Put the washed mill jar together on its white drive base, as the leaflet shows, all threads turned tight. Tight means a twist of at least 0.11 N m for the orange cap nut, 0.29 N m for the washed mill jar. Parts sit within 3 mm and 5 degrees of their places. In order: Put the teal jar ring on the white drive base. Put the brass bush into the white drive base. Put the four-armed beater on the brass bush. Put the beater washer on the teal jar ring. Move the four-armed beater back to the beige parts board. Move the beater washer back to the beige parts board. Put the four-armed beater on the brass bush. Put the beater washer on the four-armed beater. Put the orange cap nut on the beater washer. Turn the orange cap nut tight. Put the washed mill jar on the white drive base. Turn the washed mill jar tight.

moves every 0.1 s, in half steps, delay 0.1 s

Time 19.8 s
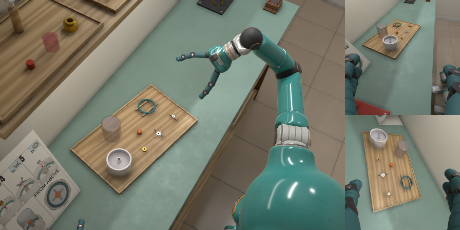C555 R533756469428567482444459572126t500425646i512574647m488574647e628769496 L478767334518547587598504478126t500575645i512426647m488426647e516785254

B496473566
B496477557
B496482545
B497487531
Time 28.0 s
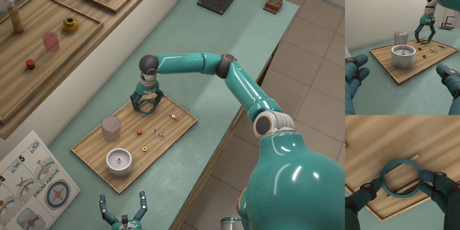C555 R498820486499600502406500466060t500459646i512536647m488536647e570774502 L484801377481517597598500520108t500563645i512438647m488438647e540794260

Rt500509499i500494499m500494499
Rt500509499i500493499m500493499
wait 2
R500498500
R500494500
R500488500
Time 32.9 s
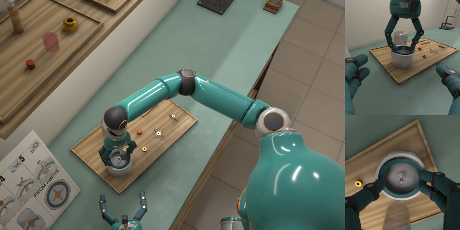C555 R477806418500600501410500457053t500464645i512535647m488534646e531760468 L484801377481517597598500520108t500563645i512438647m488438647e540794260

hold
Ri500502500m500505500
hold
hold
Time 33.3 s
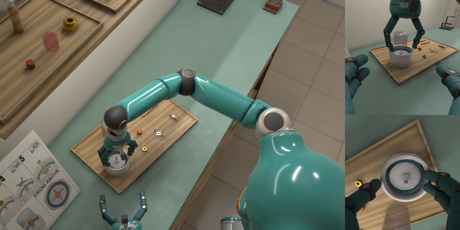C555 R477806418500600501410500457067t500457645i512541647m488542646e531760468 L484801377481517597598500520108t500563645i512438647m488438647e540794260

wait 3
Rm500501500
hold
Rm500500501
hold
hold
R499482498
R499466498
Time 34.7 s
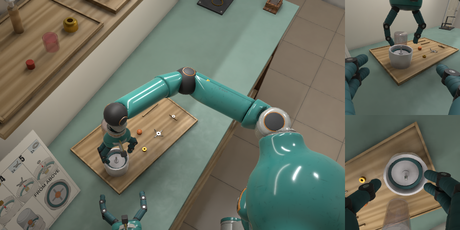C555 R477801418500600501410500457067t500457645i512542647m488542647e531758468 L484801377481517597598500520108t500563645i512438647m488438647e540794260

Rt500498501i500502501m500502501
Rt500490503i500510502m500510502
Rt500479503i500518502m500516502
Rt500475501i500527500m500526500
Rt500480498i500519499m500519499
Rt500489498i500514498m500515498
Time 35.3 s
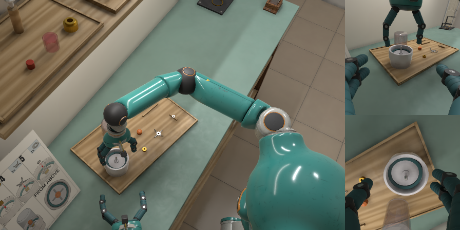C555 R477801418500600501410500457104t500438649i512560649m488558649e531758468 L484801377481517597598500520108t500563645i512438647m488438647e540794260

Rt500492497i500506498m500508498
hold
Rt500498499
R503498501t500509500i500492500m500492500
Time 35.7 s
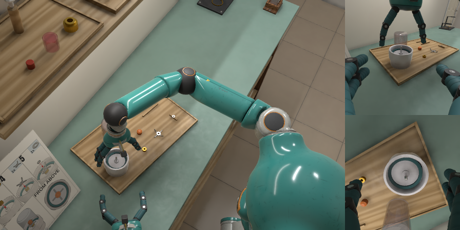C555 R477801418500600501410500457126t500425645i512573647m488573647e531758468 L484801377481517597598500520108t500563645i512438647m488438647e540794260

R504494503499500503500t500513500i500488500m500488500
R508492507500500504500t500512500i500489500m500488500
R513494512499500507500t500509500i500490500m500489500
R515498512500500509500t500507500i500489500m500489500
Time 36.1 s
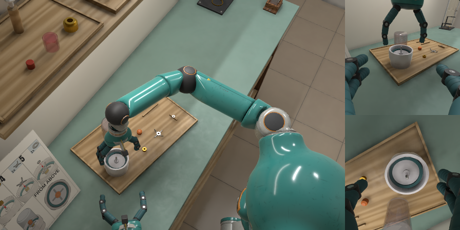C555 R477801418498600500410498457109t500436646i512562647m488562647e532757469 L484801377481517597598500520108t500563645i512438647m488438647e540794260

R519500515500500513500t500506500i500489500m500489500
R522502516499500516500t500506500i500489500m500489500
R523502518500500518500t500506500i500489497m500489497
R523504519500500518500t500507499i500489492m500489492
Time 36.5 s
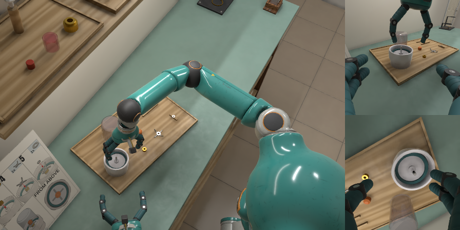C555 R481800421489599500410490457088t500444646i512550647m488550647e537758477 L484801377481517597598500520108t500563645i512438647m488438647e540794260

R523506519499500521500t500508500i500488487m500488487
R525510519500500518500t500509497i500488487m500488487
R525510519499500516500t500509493i500489491m500489491
R525510519498500514500t500509490i500490496m500490496
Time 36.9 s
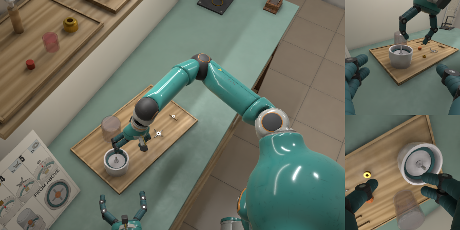C555 R486802425475597500413477457063t500453645i512534635m488533635e545758486 L484801377481517597598500520108t500563645i512438647m488438647e540794260

R523512519498500510500t500513487i500491499m500491499
R523516519500500504500t500511490i500495499m500495499
R521516519t500508494i500495500m500495500
R520518517499500498500t500505498i500496500m500496500e524492517
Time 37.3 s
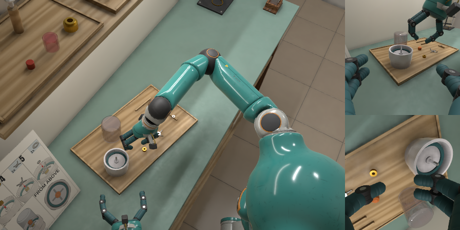C555 R491804429467594498415470457037t500468631i512523631m488523631e552758492 L484801377481517597598500520108t500563645i512438647m488438647e540794260

R517518516497498495500t500505500
R517522516496498488500t500506500
R516524514499500485500t500504500
R513524512499500485500t500504499i500498499m500498499
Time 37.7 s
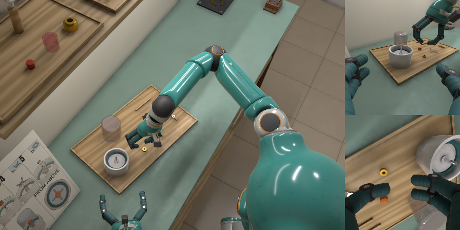C555 R495809433471596497414473457027t500475629i512519631m488519631e557757495 L484801377481517597598500520108t500563645i512438647m488438647e540794260

R512524510498500483500t500499500i500499500m500499500
R508524507498500483500t500502499i500498499m500498499
R507524505499500485500t500502500i500501500m500501500
R505524504500500487500
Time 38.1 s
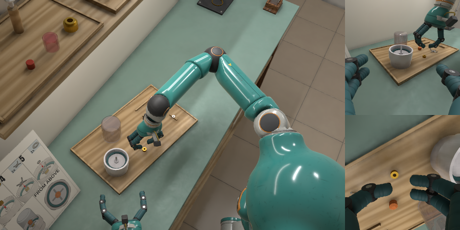C555 R498814435483598496411483457023t500477629i512518630m488518630e556758495 L484801377481517597598500520108t500563645i512438647m488438647e540794260

R502522504501500488500
R501520502501500493500t500501501
R500518500500500496500
R500514500
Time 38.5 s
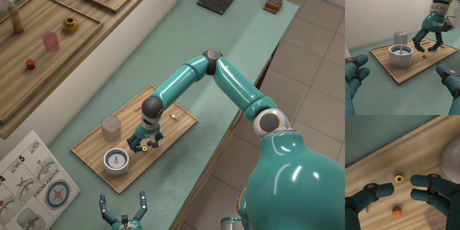C555 R499819436491600496410490457022t500480629i512519630m488519630e554761494 L484801377481517597598500520108t500563645i512438647m488438647e540794260

R500512500
R500508500
hold
hold
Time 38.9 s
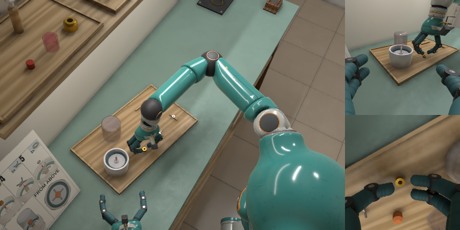C555 R499821436492600496410491457022t500480630i512519630m488519630e554762494 L484801377481517597598500520108t500563645i512438647m488438647e540794260

R505512504
R508524507
R507524505
R504516503
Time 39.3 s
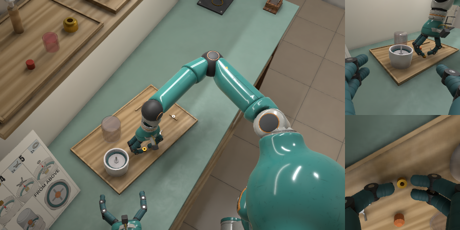C555 R499824437492600496410491457022t500480630i512519630m488519630e555763494 L484801377481517597598500520108t500563645i512438647m488438647e540794260

R500508500
hold
hold
Rt500504499i500496500m500496500
Rt500505500
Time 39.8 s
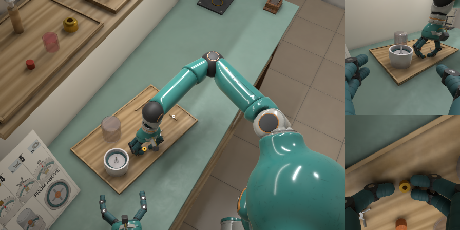C555 R500826437492600496410491457021t500480630i512519630m488519630e555764494 L484801377481517597598500520108t500563645i512438647m488438647e540794260

Ri500495500m500495500
Rt500503500i500495500m500495500
Rt500503500i500495500m500495500
Rt500503500i500495500m500495500
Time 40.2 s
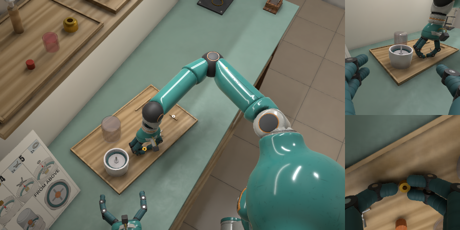C555 R500826437492600496410491457011t500485630i512513630m488513630e555764494 L484801377481517597598500520108t500563645i512438647m488438647e540794260

Rt500503500i500495500m500495500
Rt500499500i500495500m500500501
Rt500501498i500500499m500499499
Rt500503497i500499498m500498498
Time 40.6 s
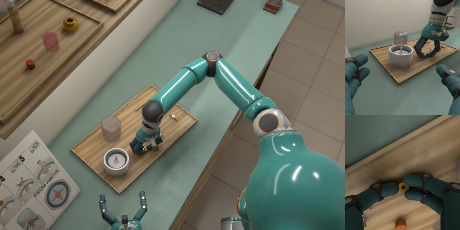C555 R500826437492600496410491457007t500486630i512509631m488510631e555764494 L484801377481517597598500520108t500563645i512438647m488438647e540794260

Rt500503498i500500499m500499499
R500496500t500503499i500498499m500498499
R500492500
R500486500
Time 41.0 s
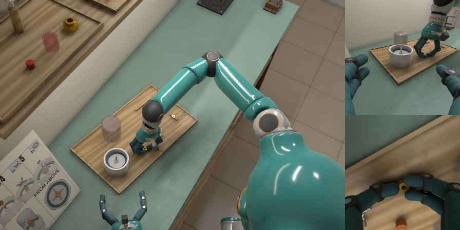C555 R500825437492600496410491457006t500487629i512510630m488510630e555764494 L484801377481517597598500520108t500563645i512438647m488438647e540794260

R500484500
R500488500
hold
hold
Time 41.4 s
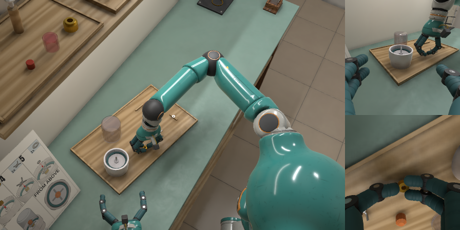C555 R500823437492600496410491457006t500487629i512510630m488510630e555763494 L484801377481517597598500520108t500563645i512438647m488438647e540794260

Ri500497499m500497499
R497496499
R496474497500496500500t500503499
R490448494498490501500
R475432481498482501500
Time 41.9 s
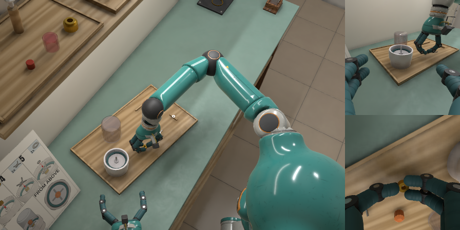C555 R499819436492600496411491455005t500487629i512510631m488510631e555762494 L484801377481517597598500520108t500563645i512438647m488438647e540794260

R459426467498474501500m500497498e460478471
R441438454497468504500i500497498 L500500500
R428454447497464504500
R424476444496468502500
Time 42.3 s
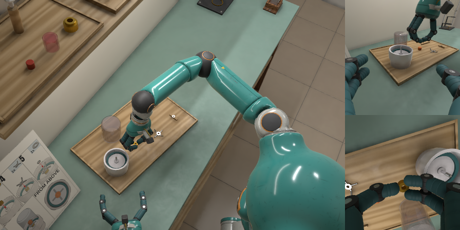C555 R489805429491599493422489438005t500487629i512510630m488510630e548758488 L484801377481517597598500520108t500563645i512438647m488438647e540794260

R428492447499476503500
R445512458499484503500
R467522474499492503500
R484518490
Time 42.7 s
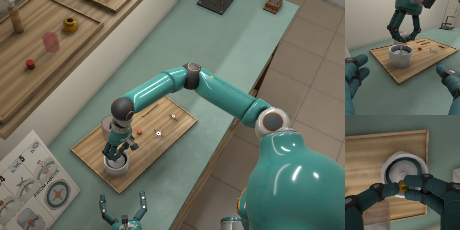C555 R475805418492599490433488426005t500487629i512510630m488510630e535761474 L484801377481517597598500520108t500563645i512438647m488438647e540794260

hold
hold
hold
R502504499
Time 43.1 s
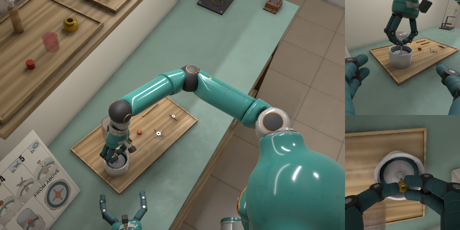C555 R475806418492599490434487426005t500487629i512510630m488510630e534761474 L484801377481517597598500520108t500563645i512438647m488438647e540794260

R503508501
R503510501
R500510500
R500508500
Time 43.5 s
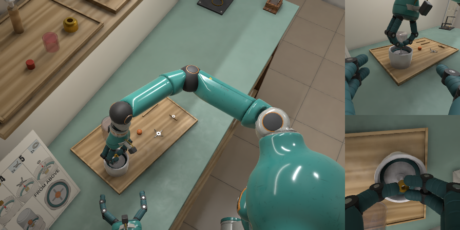C555 R475808418491599490433487427005t500487629i512510630m488510630e535762474 L484801377481517597598500520108t500563645i512438647m488438647e540794260

R500508500
R500510500
R500510500
hold
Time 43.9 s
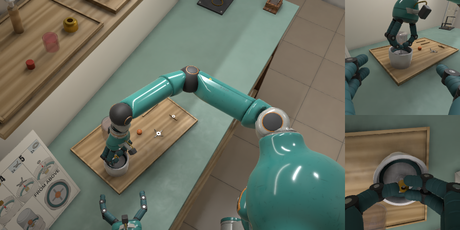C555 R475810418491599490433487426005t500487629i512510630m488510630e535763474 L484801377481517597598500520108t500563645i512438647m488438647e540794260

hold
hold
Rt500501499i500498499m500498499
Rt500500501i500499500m500499500
Rt500498500i500502500m500502500
